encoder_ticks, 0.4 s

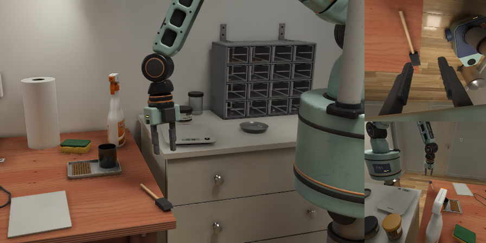R joints -48 50 2 105 10 30 48, 342 408 122, -14 2 -99, -14 -99 0, 40. Torso joints 278. Camera -474 1039 508, 73 -62 -28, -65 -76 0
1505,2620,2074,3241,2167,2388,2592,40,278

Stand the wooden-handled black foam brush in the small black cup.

1471,2733,2082,3138,2187,2381,2626,40,278
